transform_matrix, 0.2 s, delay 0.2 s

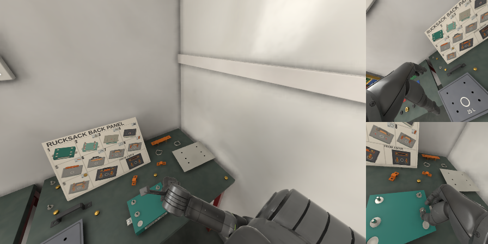R 356 -142 906, 18 25 -95, 80 -59 -1, 10, tips 15 29 124, 15 65 125, 7 44 75, -10 40 66, -22 39 59. L 414 328 1139, 0 0 -100, -100 0 0, 96, tips 15 12 123, 21 -106 124, 4 -106 125, -13 -107 122, -28 -104 102. Base. Head -35 33. Camera 63 -49 1496, 69 -48 -54, -57 -82 0
right matrix: 0.568 0.804 0.176 0.356 0.763 -0.594 0.255 -0.142 0.310 -0.011 -0.951 0.906; gripper: 0.010; thumb: 0.015 0.029 0.124; index: 0.015 0.065 0.125; middle: 0.007 0.044 0.075; ring: -0.010 0.040 0.066; little: -0.022 0.039 0.059
left matrix: 0.001 -1.000 0.000 0.414 -1.000 -0.001 -0.003 0.328 0.003 0.000 -1.000 1.139; gripper: 0.096; thumb: 0.015 0.012 0.123; index: 0.021 -0.106 0.124; middle: 0.004 -0.106 0.125; ring: -0.013 -0.107 0.122; little: -0.028 -0.104 0.102
base: 0.000 0.000 0.000
head: -0.611 0.575

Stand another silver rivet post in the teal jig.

right matrix: 0.457 0.881 0.127 0.376 0.847 -0.474 0.240 -0.122 0.272 -0.002 -0.962 0.936; index: 0.015 0.065 0.126; little: -0.021 0.040 0.058
left matrix: 0.001 -1.000 0.001 0.413 -1.000 -0.001 -0.002 0.328 0.002 -0.001 -1.000 1.139
